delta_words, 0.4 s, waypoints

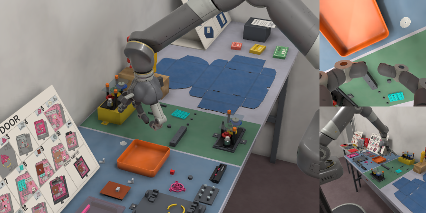R -22 910 1446, 10 99 5, -60 2 80, 16, tips 0 -21 158, 30 124 157, 0 18 160, -30 125 157. Base. Camera 1002, 1 50 86, 100 -1 0

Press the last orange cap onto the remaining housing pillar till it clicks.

R left 105 down 5 near 4 ccw 34 tipright 2 open 1t500500501i500500500m500500500r500500500 B500500500
